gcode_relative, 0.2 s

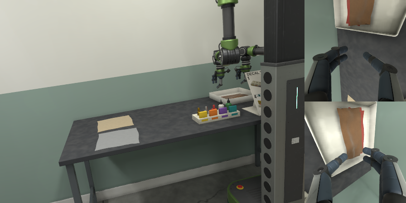R 461 -88 968, 57 0 -82, 82 1 57, 37, tips 0 -28 146, 12 26 147, -12 26 147. L 460 118 968, 57 0 -82, -82 0 -57, 37, tips 0 28 146, 12 -26 147, -12 -26 147. Base. Camera -1143 929 1331, 95 -17 -25, -21 -97 -12

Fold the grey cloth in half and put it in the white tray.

T1 G91 G1 X-4.5 Y10.2 Z9.3 A0.0 B-0.6 C-0.1 S37.1
T1 M100 (index) 0.0 1.1 0.0
T2 G91 G1 X-4.3 Y10.7 Z10.3 A-0.1 B-0.6 C-0.1 S37.7
